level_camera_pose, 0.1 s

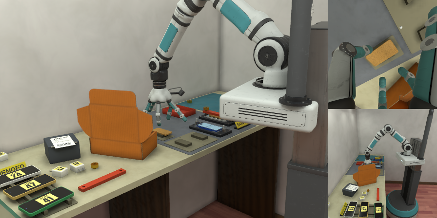R -28 523 1599, 1 100 0, -70 1 -71, 78, tips 0 -47 147, 112 -37 130, 28 38 146, -27 38 146, -113 -37 129. Base. Camera 600, -1 28 96, 100 3 0
R493631650501600500430501429078t500500500i500500500m500500500r500500500l500500500 B500500500

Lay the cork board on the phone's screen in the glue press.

R491636648500600500430500429078l499500499
